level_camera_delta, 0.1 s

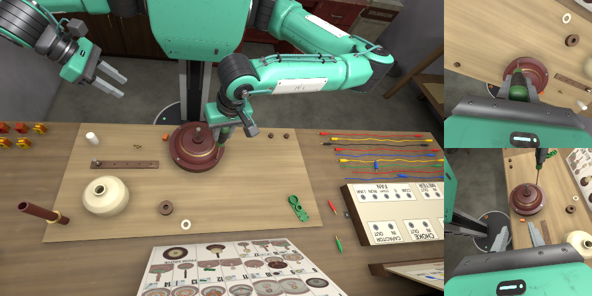R -219 433 422, 67 74 4, 7 -1 -100, 44. L 72 484 324, 0 100 -1, -96 0 -29, 29. Base. Camera 694, 13 86 50, 99 -15 0

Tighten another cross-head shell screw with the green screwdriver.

R500500500 L502503499500558500471 B500500500
